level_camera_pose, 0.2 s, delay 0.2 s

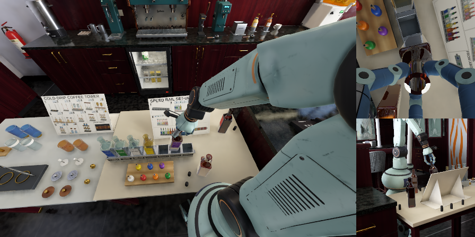R 6 501 323, -29 95 12, 64 9 76, 21, tips 0 -18 145, 18 10 146, -15 9 145. Base. Camera 1552, 0 77 63, 100 0 0
R502625331471595512564509576021t500500500i500500500m500500500 B500500500

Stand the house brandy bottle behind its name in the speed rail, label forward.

R504626330470595513563509577006t500518490i471483480m526489484
